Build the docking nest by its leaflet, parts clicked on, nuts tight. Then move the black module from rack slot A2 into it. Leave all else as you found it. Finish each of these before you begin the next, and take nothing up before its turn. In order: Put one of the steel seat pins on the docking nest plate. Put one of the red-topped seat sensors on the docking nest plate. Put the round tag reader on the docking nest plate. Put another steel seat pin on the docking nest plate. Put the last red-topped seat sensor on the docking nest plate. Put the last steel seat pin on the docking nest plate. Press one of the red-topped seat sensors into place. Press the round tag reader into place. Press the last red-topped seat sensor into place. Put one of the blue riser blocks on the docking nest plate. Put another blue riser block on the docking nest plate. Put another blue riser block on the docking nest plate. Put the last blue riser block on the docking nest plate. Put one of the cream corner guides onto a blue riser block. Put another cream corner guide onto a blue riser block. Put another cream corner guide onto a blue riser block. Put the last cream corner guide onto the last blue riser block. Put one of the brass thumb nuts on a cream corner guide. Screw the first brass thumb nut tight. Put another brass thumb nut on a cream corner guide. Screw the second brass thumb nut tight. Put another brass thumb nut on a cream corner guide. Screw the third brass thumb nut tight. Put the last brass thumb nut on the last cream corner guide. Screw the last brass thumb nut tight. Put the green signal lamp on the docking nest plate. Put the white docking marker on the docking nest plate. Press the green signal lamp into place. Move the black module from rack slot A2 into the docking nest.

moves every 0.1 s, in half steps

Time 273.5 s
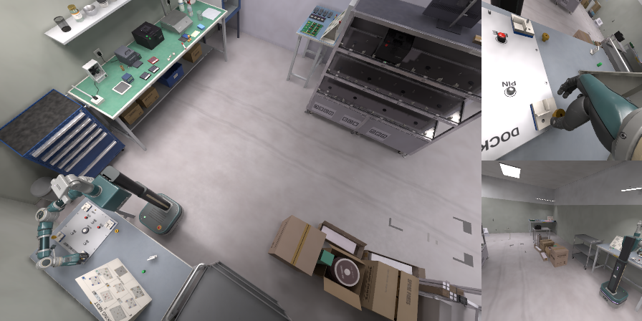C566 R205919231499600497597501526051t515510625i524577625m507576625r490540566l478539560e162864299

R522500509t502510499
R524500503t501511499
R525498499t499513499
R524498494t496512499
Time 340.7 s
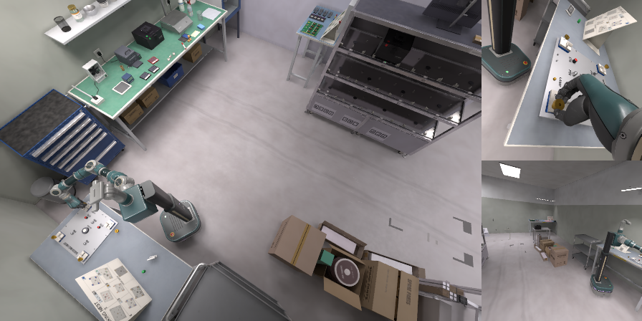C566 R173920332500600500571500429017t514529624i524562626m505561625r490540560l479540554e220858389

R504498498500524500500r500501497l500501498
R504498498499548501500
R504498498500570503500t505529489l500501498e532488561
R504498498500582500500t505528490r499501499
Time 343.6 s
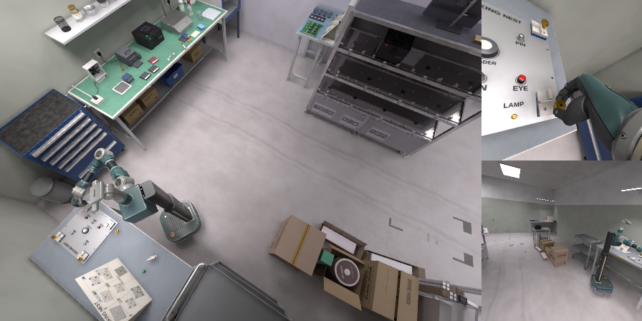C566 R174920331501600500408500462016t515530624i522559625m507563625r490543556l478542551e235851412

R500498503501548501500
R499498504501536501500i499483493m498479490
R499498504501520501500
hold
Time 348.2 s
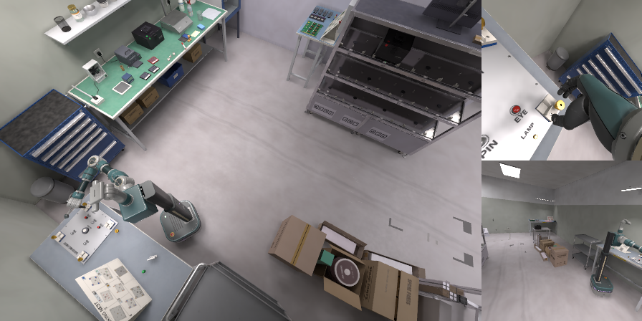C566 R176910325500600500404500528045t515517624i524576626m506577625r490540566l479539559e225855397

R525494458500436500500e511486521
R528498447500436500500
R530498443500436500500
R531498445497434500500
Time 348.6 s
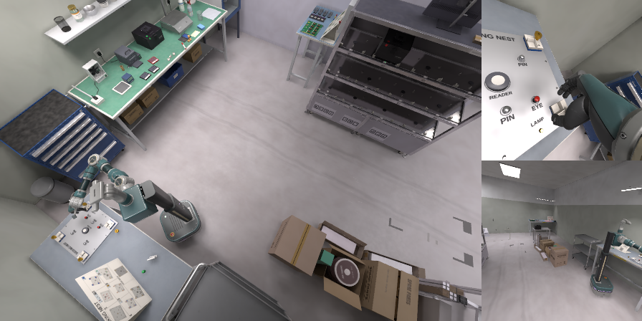C566 R181909315500600501401500483045t515517624i524576626m506577625r490540566l479539559e226853399

R531498445497436500500
R530500446497436500500
R530500443500436500500
R527498446500438500500
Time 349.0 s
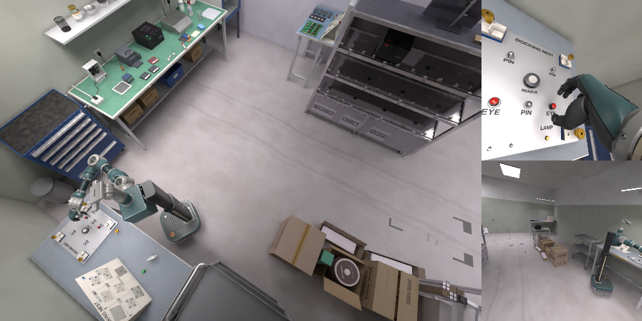C566 R186910304500600501419500442045t515517624i524576626m506577625r490540566l479539559e225854399

R527498449499442499500e489494485
R525498458497450500500
R521498465499460501500
R516498476500472500500
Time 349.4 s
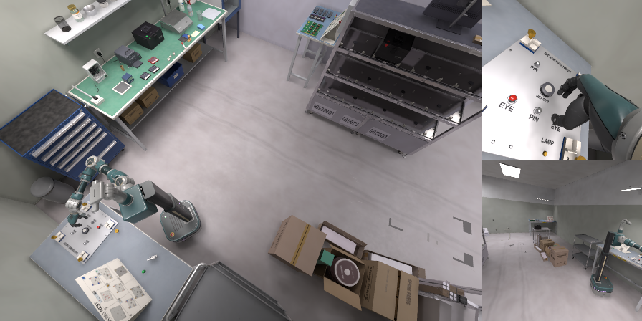C566 R191909295499600500447500415045t515517624i524576626m506577625r490540566l479539559e223853395

hold
hold
hold
hold
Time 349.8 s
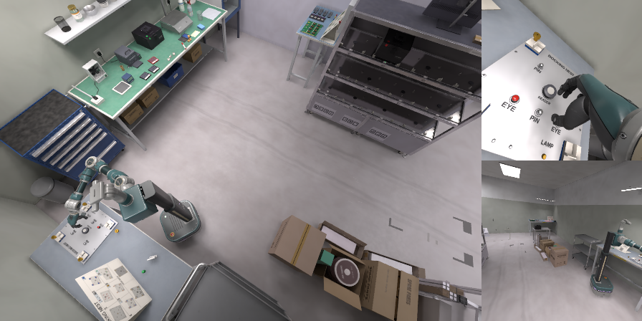C566 R191909294500600500450500414045t515517624i524576626m506577625r490540566l479539559e223853394

hold
R503500497
B498502500
B491508500
B482518500
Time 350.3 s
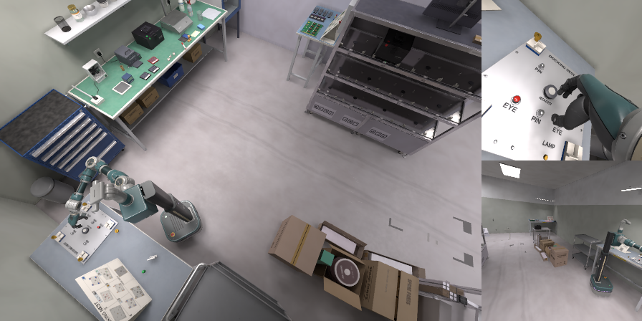C566 R192910294500600500450500414045t515517624i524576626m506577625r490540566l479539559e224853394

B471528501
R510494498 B463536501
B456542501
B453545500
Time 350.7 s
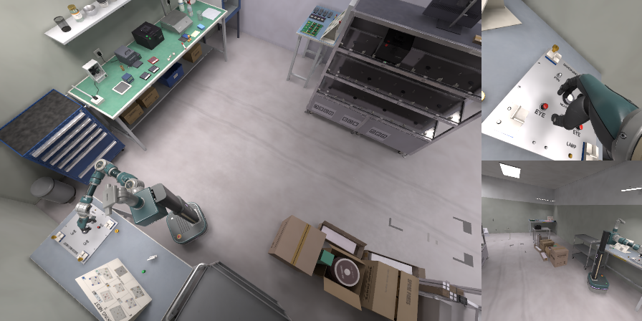C566 R212909288500600500450500414045t515517624i524576626m506577625r490540566l479539559e242853389

B451546500
B452545501
B455543501
B461538501
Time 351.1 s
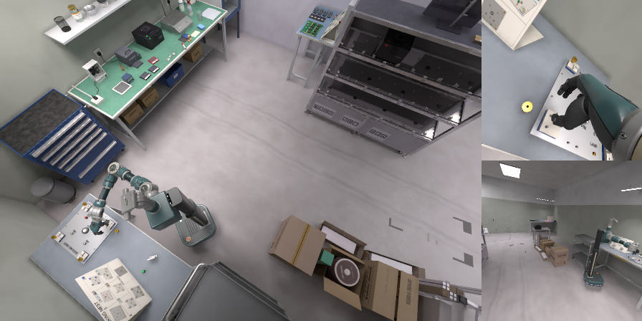C566 R238909282500600500450500413045t515517624i524576626m506577625r490540566l479539559e268853383

B468531500
B477522500
B487512500
hold
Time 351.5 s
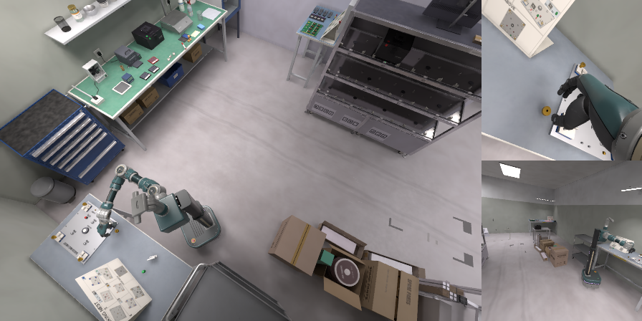C566 R252909279500600500450500413045t515517624i524576626m506577625r490540566l479539559e282853379

hold
hold
hold
hold
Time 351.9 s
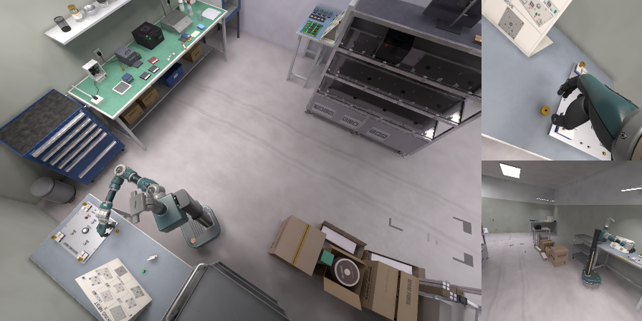C566 R251909279500600500450500413045t515517624i524576626m506577625r490540566l479539559e282853379

hold
hold
hold
R504514501
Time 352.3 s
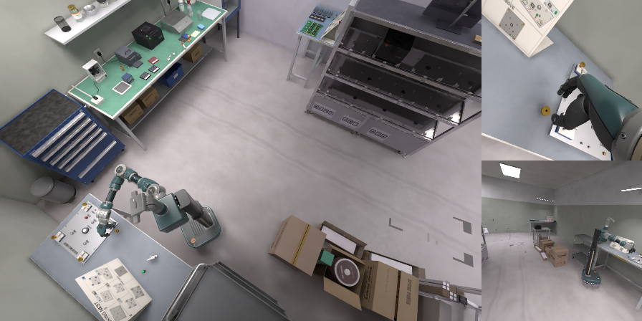C566 R251909279500600500450500413045t515517624i524576626m506577625r490540566l479539559e282853379

R507528501
R507536501
R504532501
R503522500
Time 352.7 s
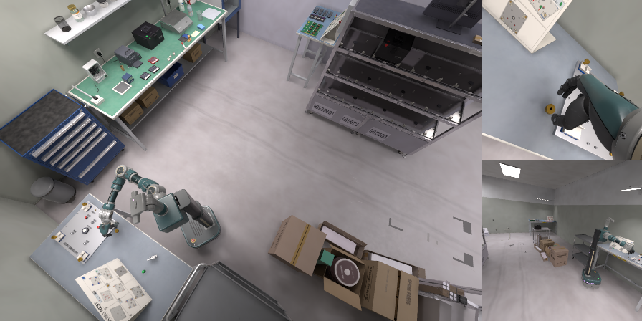C566 R252916279500600500450501413045t515517624i524576626m506577625r490540566l479539559e282856379

hold
hold
hold
R503516503
R502536504
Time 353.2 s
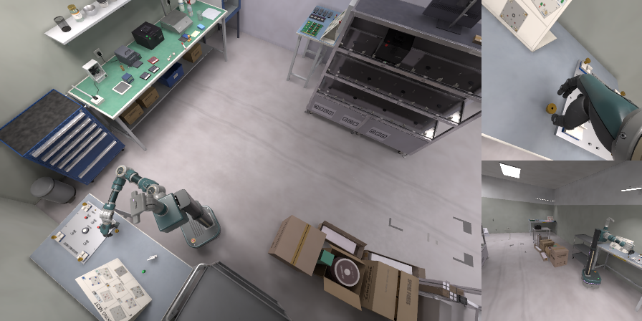C566 R252919279500600501450500413045t515517624i524576626m506577625r490540566l479539559e282856379

R502548504
R501544501
R503536500
R503526500
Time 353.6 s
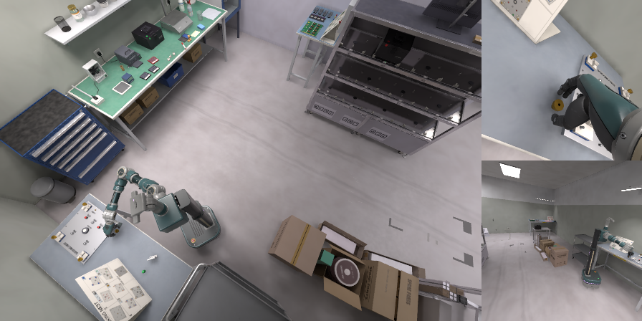C566 R252927280500600501450501413045t515517624i524576626m506577625r490540566l479539559e283860378

R503514500499500501500
hold
hold
hold
Rt500505500i500494500m500495500
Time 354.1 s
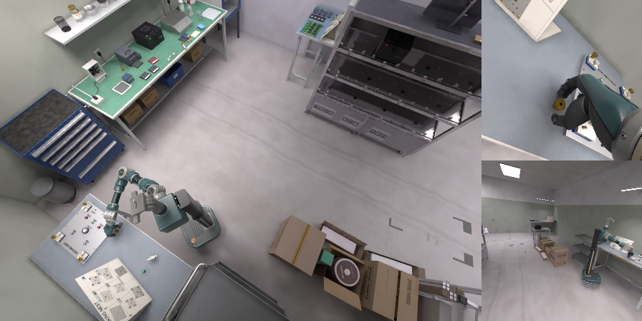C566 R251929280500600500450500413044t515517624i524576626m506577625r490540566l479539559e283861378

hold
Ri500494500m500495500
Rt500504500i500494500m500495500
Rt500504500i500494500m500495500
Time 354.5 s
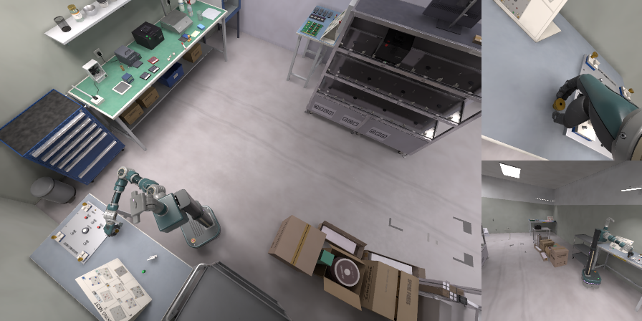C566 R251929280500600500450500413031t515523624i524567626m506570625r490540566l479539559e283861378

Rt500504500i500494500m500495500
Rt500504500i500494500m500495500
Rt500504500i500494500m500495500
Rt500504500i500499499m500495500
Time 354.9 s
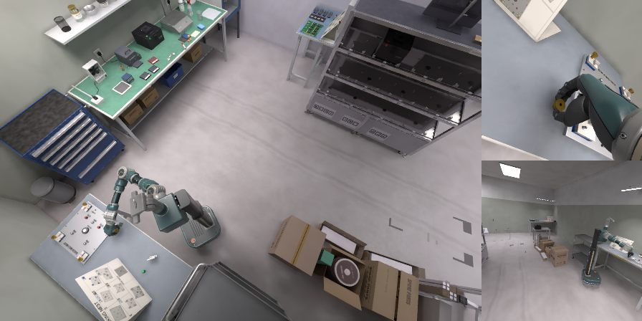C566 R251929280500600500450500413022t515526624i524562626m506564625r490540566l479539559e283861378

Rt500499500m500495500
Rt501505499i499495499m500499499
Rt501510498i499492499m500497498r500500497l500500498
Rt501509498i499494499m500499498
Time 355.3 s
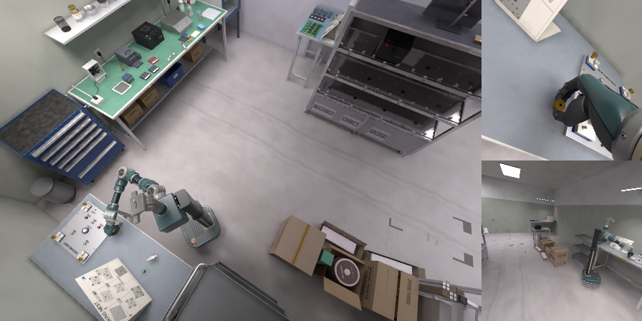C566 R251928280500600500450500413021t515526625i524561626m507563625r490540565l479539559e283861378

Rt501509498m500497499r500500497l500500497
Rt501510498r500500497
Ri499495498l501501498
Rt501509498r500500497l501501498
Rl501501498
Rr500501497l500500498
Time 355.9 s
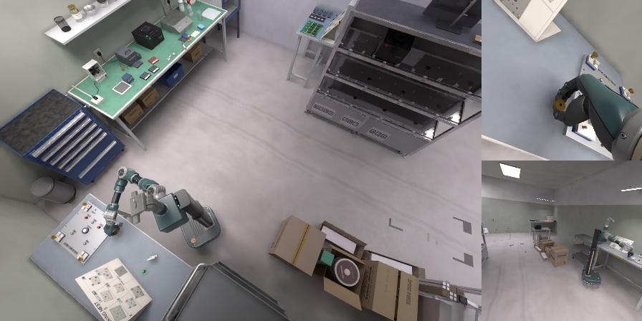C566 R252929280500600500450500413020t514527624i524560625m507563625r490540560l479540555e283861378

hold
Rr500501498l500500498
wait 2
Rt502509498r500501499l500501499
R501500501
hold
Ri499494499r499501499
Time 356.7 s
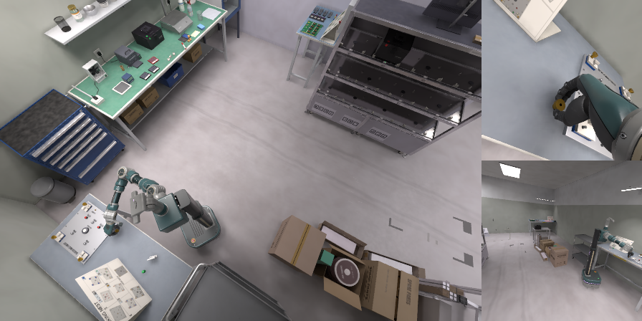C566 R251929280500600500450500413020t515527624i524561625m507563625r490542557l478541551e283861379

R501496499
R501472499
R501446499500498500500
R503428500500488500500
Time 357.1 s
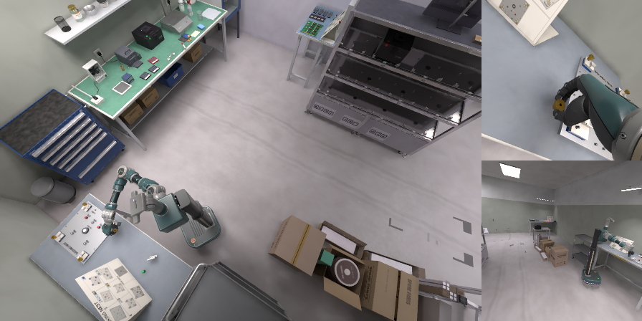C566 R251922280500600500451500413019t515527624i524560626m507563625r490543556l478542551e283859379

R503430500500474500500
R497442503500458500500t502511497i498493497m499496498
R493458507500446500500t502512497m499495498
R489466515500438500500t502513497
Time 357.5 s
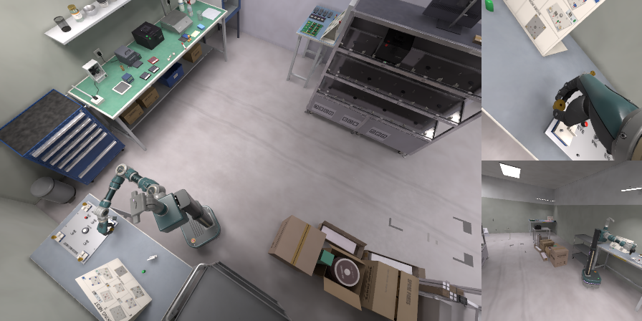C566 R250912281500600500480500402019t515528624i524560625m506563625r490543556l478542551e283854381

R484468521500434500500e494490492
R477474528500434500500i499492498
R472486534500434500500
R471500538500436500500
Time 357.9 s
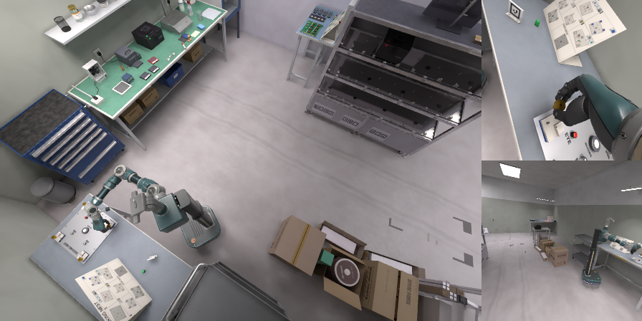C566 R245907288500600500525500403019t515528624i524560626m506563625r490543556l478542551e281854378

R472512537500436500500
R477520528500440500500
R485526519500444500500
R493530510500454500500
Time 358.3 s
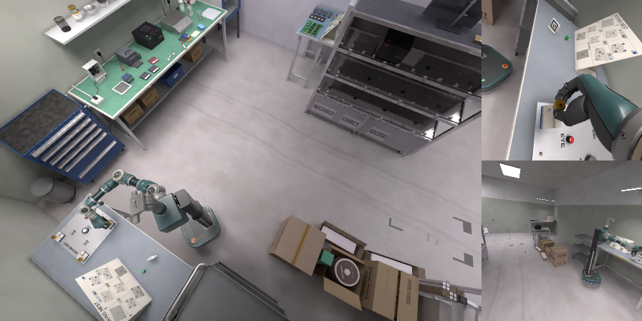C566 R241911293500600499558499418019t515528624i524560626m506563625r490543556l478542551e278857370

R499530504501464501500
R504520501501478501500
Re494498486
hold
